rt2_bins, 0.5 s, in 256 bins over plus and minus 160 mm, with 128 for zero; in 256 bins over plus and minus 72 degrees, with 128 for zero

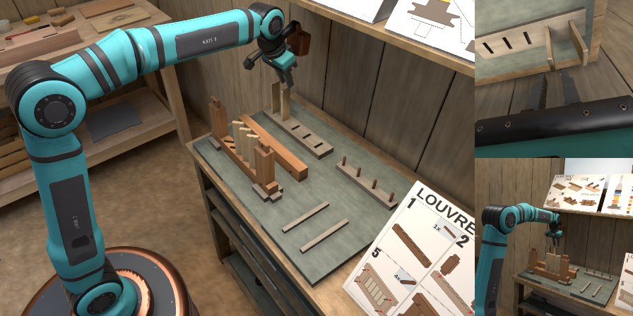R 828 72 194, 35 0 -94, 0 100 0, 24. Base. Camera 246 -649 771, 33 64 -70, 84 -54 -9

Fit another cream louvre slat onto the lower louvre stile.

0 128 128 102 128 128 128 200 128 128 128
